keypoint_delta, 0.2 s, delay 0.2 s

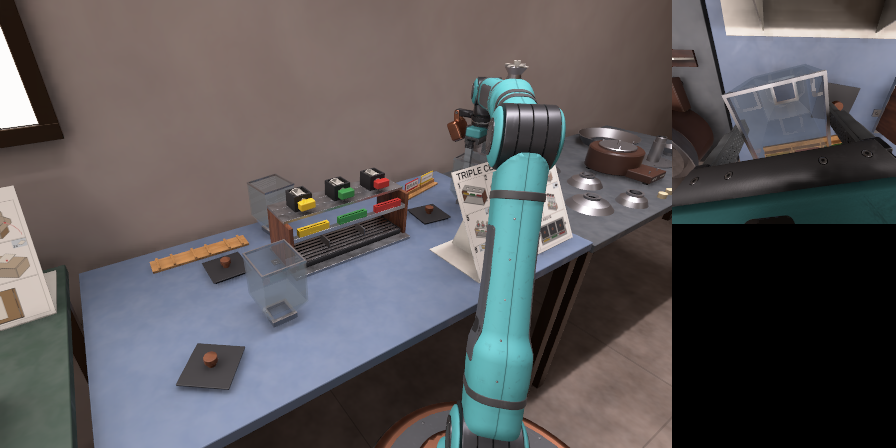R 458 484 1240, 0 100 0, -70 0 -72, 104. Base. Camera 668, 0 50 86, 100 1 0

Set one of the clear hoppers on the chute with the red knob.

R418412469463499514534499488 B500500500
